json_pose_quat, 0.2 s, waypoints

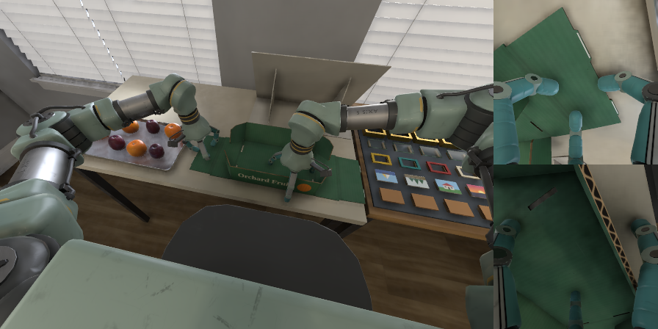R 440 -57 13, 2 0 -100, -47 88 -1, 142, tips 0 -83 147, 72 41 146, -71 41 146. L 490 250 10, 1 -16 -99, 2 99 -16, 52, tips 0 39 136, 28 -16 133, -27 -16 132. Base. Head 12 54. Camera 90 18 525, 58 12 -81, 20 -98 0
{"right": {"position": [0.440, -0.057, 0.013], "rotation": [0.010, -0.243, 0.970, -0.003], "gripper": 0.142, "thumb": [0.000, -0.083, 0.147], "index": [0.072, 0.041, 0.146], "middle": [-0.071, 0.041, 0.146]}, "left": {"position": [0.490, 0.250, 0.010], "rotation": [0.003, 0.008, 0.997, -0.080], "gripper": 0.052, "thumb": [0.000, 0.039, 0.136], "index": [0.028, -0.016, 0.133], "middle": [-0.027, -0.016, 0.132]}, "base": [0.000, 0.000, 0.000], "head": [0.205, 0.938]}

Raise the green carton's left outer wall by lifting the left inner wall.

{"right": {"position": [0.442, -0.058, -0.007], "rotation": [-0.001, -0.246, 0.969, 0.000], "gripper": 0.134, "thumb": [0.000, -0.065, 0.152], "index": [0.056, 0.035, 0.152], "middle": [-0.062, 0.032, 0.151]}, "left": {"position": [0.491, 0.241, 0.027], "rotation": [0.000, 0.012, 0.996, -0.088], "gripper": 0.037, "thumb": [0.000, 0.021, 0.131], "index": [0.028, -0.015, 0.132], "middle": [-0.027, -0.015, 0.132]}, "head": [0.204, 0.938]}
